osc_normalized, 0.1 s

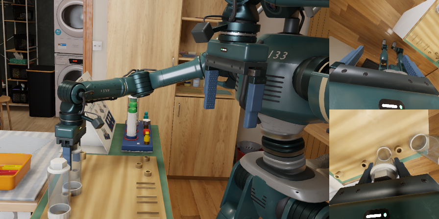R 552 -245 106, 0 0 -100, 52 86 0, 56. L 362 207 374, 0 0 -100, 0 -100 0, 110. Base. Camera 713 658 515, -43 -87 -25, -90 43 7

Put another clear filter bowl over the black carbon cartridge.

[-0.009, -0.013, 0.070, 0.000, 0.001, 0.016, 0.09, 0.000, 0.000, 0.000, 0.000, 0.000, 0.000, -1.00, 0.000, 0.000, 0.000]
